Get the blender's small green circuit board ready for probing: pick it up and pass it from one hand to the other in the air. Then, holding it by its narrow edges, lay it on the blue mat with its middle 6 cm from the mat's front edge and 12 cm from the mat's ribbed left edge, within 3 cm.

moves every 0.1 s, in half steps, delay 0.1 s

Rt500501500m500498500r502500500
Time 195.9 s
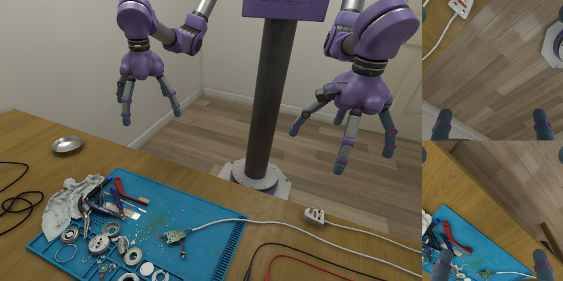C536 R448596427500600500592500462195t500390679i609500679m500609679r391500679 L581589371500600500408500538195t500610679i610500679m500390679r390500679

Rt500505501m500492502r508500502
Rt500529508m500481505r519500505
Rt500529508m500481505r519500505
Rt500529506m500481504r519500504
Rt500533501m500486502r519500503
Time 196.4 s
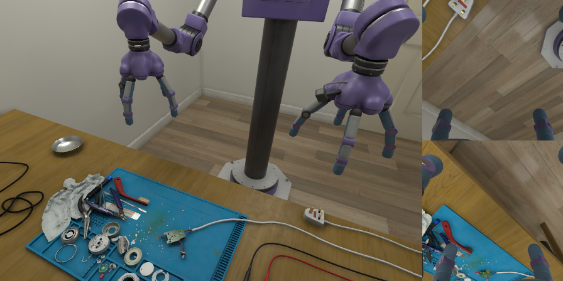C536 R448596427500600500592500462160t500414686i609500679m500594683r406500683 L581589371500600500408500538195t500610679i610500679m500390679r390500679

Rt500537496m500490501r519500502
Rt500537492m500493500r519500501
Rt500535487m500494499r519500500
Rt500533484m500495499r519500499
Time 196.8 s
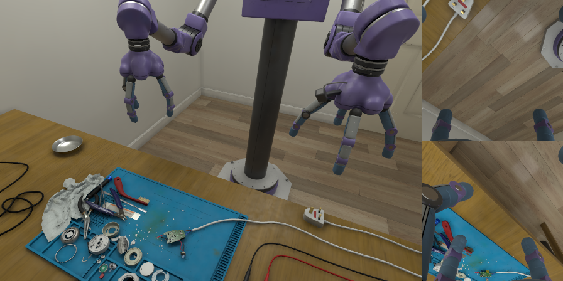C536 R448596427500600500592500462101t500458684i609500679m500579685r429500686 L581589371500600500408500538195t500610679i610500679m500390679r390500679

Rt500529482m500495499r519500498
Rt500523485m500495499r518500497
Rt500519488m500495499r518500496
Rt500516489m500495498r514500496
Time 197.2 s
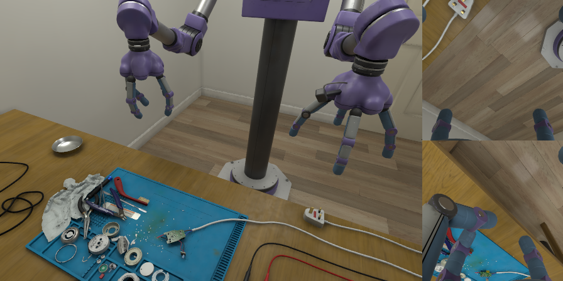C536 R448596427500600500592500462055t500497663i609500679m500572684r452500684 L581589371500600500408500538195t500610679i610500679m500390679r390500679

Rt500516488m500495498r510500496
R497502500t500515487m500495498
R494502500500500503500t500515480m500495498
R490504501501498507500t500515477m500495498
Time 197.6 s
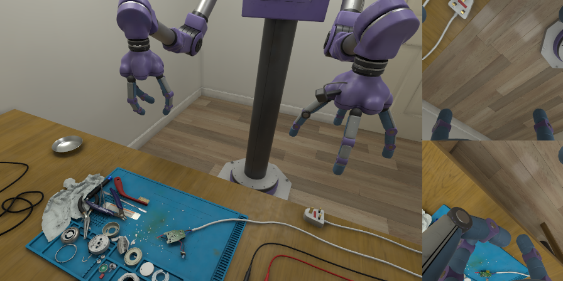C536 R448596427500600500592500462027t500519648i609500679m500565681r467500680 L581589371500600500408500538195t500610679i610500679m500390679r390500679

R486506502503498509500t500510484m500496498
R483510502503498509500t500505490
R479510504503498511500t500501494
R473510504502498514500
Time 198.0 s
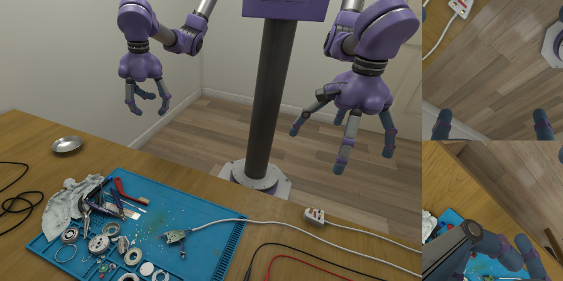C536 R445597427495600501593505463007t500534625i609500679m500560679r467500679 L581589371500600500408500538195t500610679i610500679m500390679r390500679

R470510503502496517500
R467510503504496518500
R466510505504496521500
R460508505505494523500
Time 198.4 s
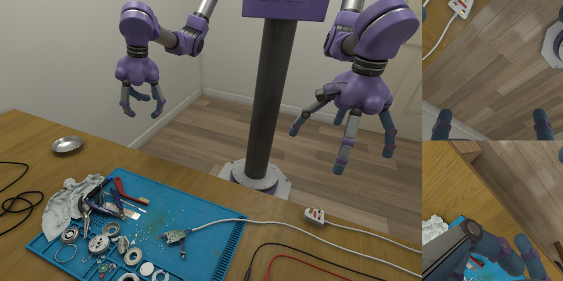C536 R438599428483599503592517466006t500534621i609500679m500560679r467500679 L581589371500600500408500538195t500610679i610500679m500390679r390500679

R457508505505494526500
R456506503506492527500
R456504503508492528500
R453500503508490531500
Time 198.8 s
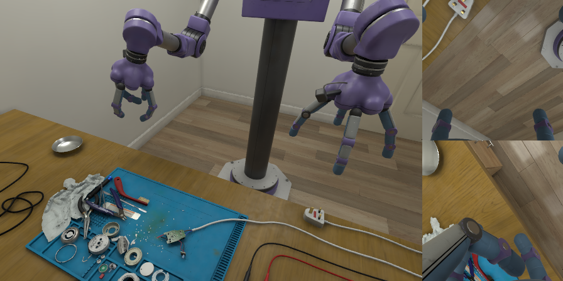C536 R429601429466594506589534471006t500534621i609500679m500560679r467500679 L581589371500600500408500538195t500610679i610500679m500390679r390500679

R452498502509490533500
R453494500509488533500
R455488496508486534500
R456484495509484536500t500501500
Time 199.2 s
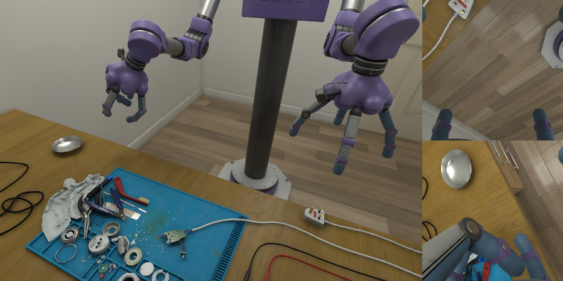C536 R418600429445583508581555480006t500534621i609500679m500560679r467500679 L581589371500600500408500538195t500610679i610500679m500390679r390500679

R459480492512484538500
R461478488512482538500
R467474482512480538500
R471470478513478540500
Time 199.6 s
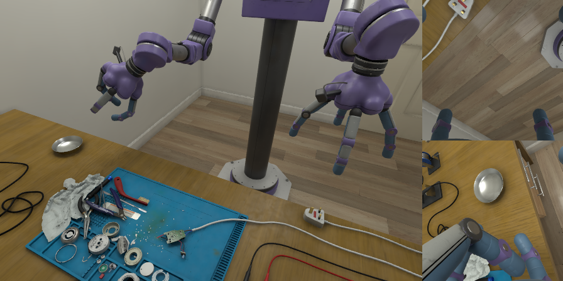C536 R408595427425565506565576495006t500535622i609500679m500560679r467500679 L581589371500600500408500538195t500610679i610500679m500390679r390500679

R479466473513476540500
R487466469516474540500
R494466462516474540500
R501466455516472540500
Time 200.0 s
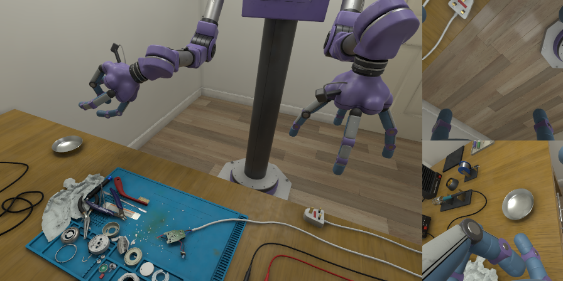C536 R402588421409541498541590513006t500535622i609500679m500560679r467500679 L581589371500600500408500538195t500610679i610500679m500390679r390500679

R513464449519470540500
R521466444520468539500
R533466439520466539500
R541468433522464540500
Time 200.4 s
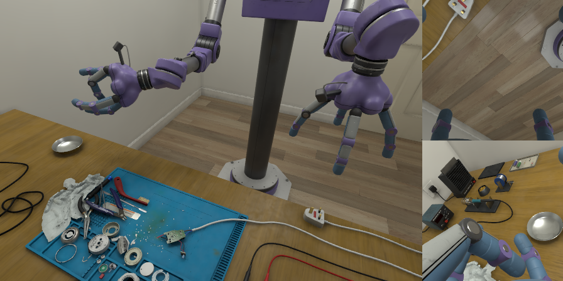C536 R404579410403516482510595531005t500535621i609500679m500560679r468500679 L581589371500600500408500538195t500610679i610500679m500390679r390500679

R550468431523462542500
R560466427523462542500
R568464424524462543500
R576464423527462543500
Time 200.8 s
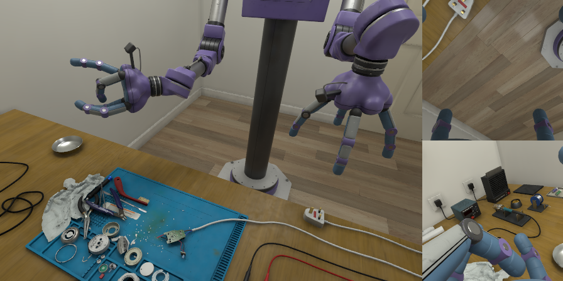C536 R415571394410493458473585544005t500535621i609500679m500560679r468500679 L581589371500600500408500538195t500610679i610500679m500390679r390500679

R583466421529464545500
R588468424530464546500
R594472425530464549500
R597474430531466550500
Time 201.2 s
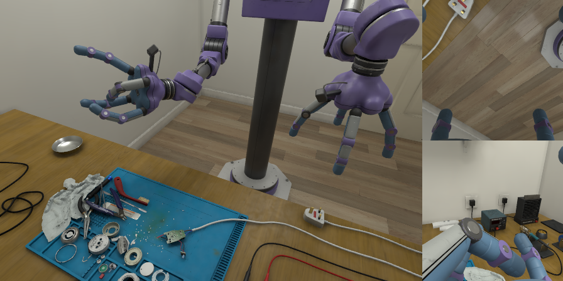C536 R433563377428478434437560549005t500535622i609500679m500560679r468500679 L581589371500600500408500538195t500610679i610500679m500390679r390500679

R595480435533468549500
R595488440534470550500
R592498446535472552500
R586506451535474552500
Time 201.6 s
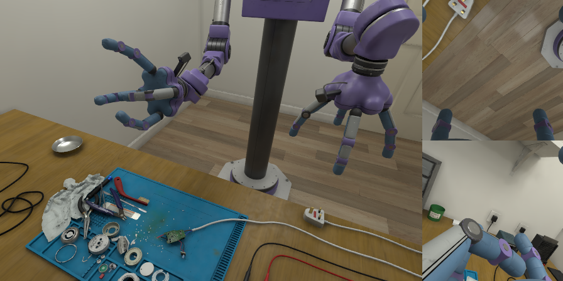C536 R455559362454475415411521542005t500535621i609500679m500560679r468500679 L581589371500600500408500538195t500610679i610500679m500390679r390500679

R579514458536476549500
R570524464537478548500
R562530472537480548500
R551534479537484548500
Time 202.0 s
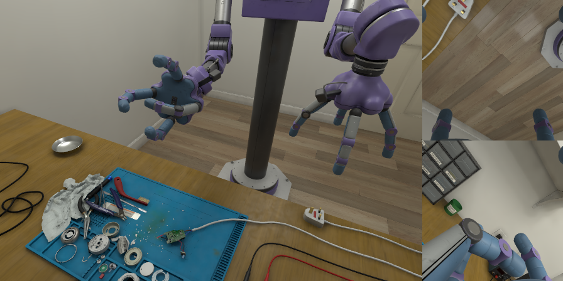C536 R472564352476487404406478526006t500535622i609500679m500560679r468500679 L581589371500600500408500538195t500610679i610500679m500390679r390500679

R543538484537486545500
R534542490537488542500
R523544495536490541500
R514544500536492541500
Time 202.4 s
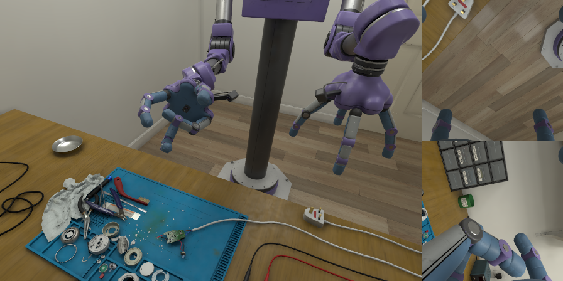C536 R482573348487508401418443506005t500535621i609500679m500560679r468500679 L581589371500600500408500538195t500610679i610500679m500390679r390500679

R507544504534494539500
R500542508533496538500
R494538511532498533500
R488534514530500532500
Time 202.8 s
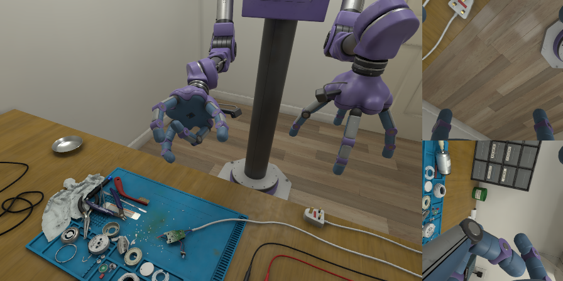C536 R484583349486528405439422486006t500535622i609500679m500560679r468500679 L581589371500600500408500538195t500610679i610500679m500390679r390500679

R484528515529502530500
R481524518529502528500
R480520519528502526500
R478518521525504526500
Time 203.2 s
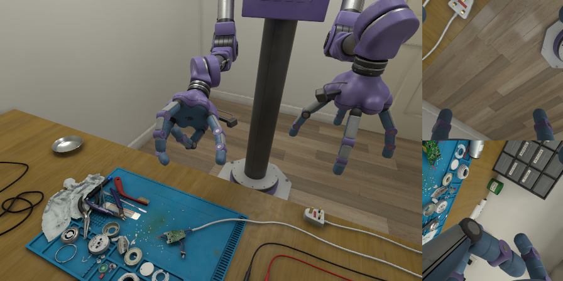C536 R481590353478544413457415468005t500535621i609500679m500560679r468500679 L581589371500600500408500538195t500610679i610500679m500390679r390500679

R477514522522504523500
R477512522521504522500
R478508521519504520500
R481506518518504516500
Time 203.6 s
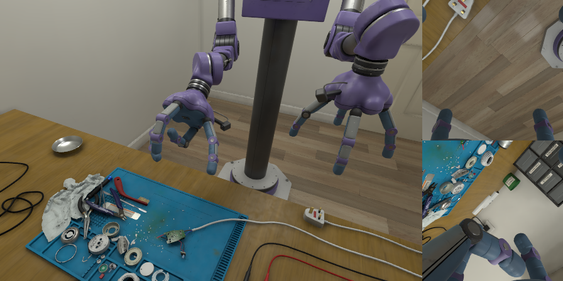C536 R475594358467553422472415455005t500535621i609500679m500560679r468500679 L581589371500600500408500538195t500610679i610500679m500390679r390500679

R483502517515504513500
R484502515512504513500
R487502512511504512500
R490500510510504510500
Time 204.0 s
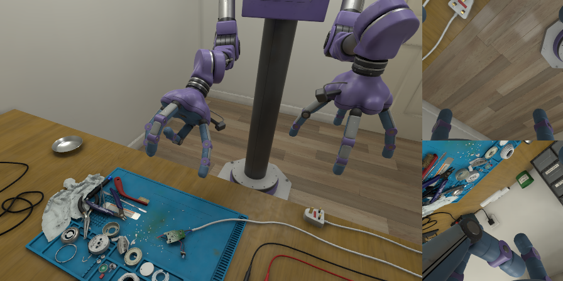C536 R471595362459557429480418446005t500535621i609500679m500560679r468500679 L581589371500600500408500538195t500610679i610500679m500390679r390500679

R491500508507502507500
R494500506504502504500
R494500503
hold
